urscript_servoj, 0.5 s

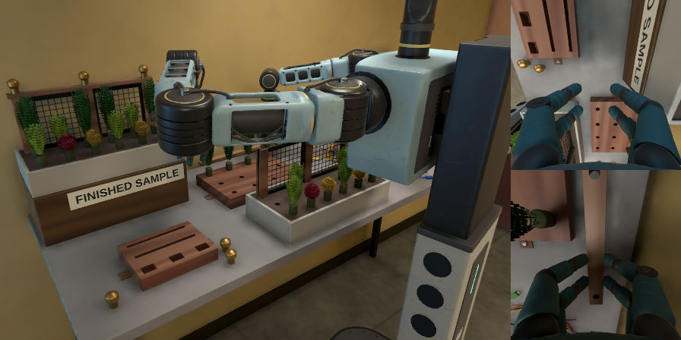R joints 87 24 -98 62 91 -80 46, 587 -157 63, 0 0 -100, 99 -14 0, 17, tips 19 -17 130, 19 17 130, -19 17 130, -19 -17 130. L joints 92 66 -84 108 -87 97 32, 453 291 180, -1 0 -100, 98 -19 0, 38, tips 19 27 131, 19 -27 131, -19 -27 131, -19 27 131. Torso joints 666. Base. Camera -289 842 552, 63 -66 -41, -73 -69 0
servoj([1.5105, 0.4137, -1.7066, 1.0783, 1.5969, -1.4028, 0.8076]) # right
rq_move(216) # right
set_thumb([0.019, -0.017, 0.130]) # right
set_index([0.019, 0.017, 0.130]) # right
set_middle([-0.019, 0.017, 0.130]) # right
set_ring([-0.019, -0.017, 0.130]) # right
servoj([1.6005, 1.1440, -1.4606, 1.8834, -1.5136, 1.6974, 0.5526]) # left
rq_move(168) # left
set_thumb([0.019, 0.027, 0.131]) # left
set_index([0.019, -0.027, 0.131]) # left
set_middle([-0.019, -0.027, 0.131]) # left
set_ring([-0.019, 0.027, 0.131]) # left
set_torso([0.666])
set_base([0.000, 0.000, 0.0000])

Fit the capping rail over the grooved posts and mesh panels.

servoj([1.6265, 0.4380, -1.6392, 1.1210, 1.6354, -1.5506, 0.8221]) # right
rq_move(250) # right
set_thumb([0.019, -0.002, 0.124]) # right
set_index([0.019, -0.006, 0.119]) # right
set_middle([-0.019, -0.006, 0.120]) # right
set_ring([-0.019, 0.006, 0.119]) # right
set_base([0.000, 0.000, 0.0001])
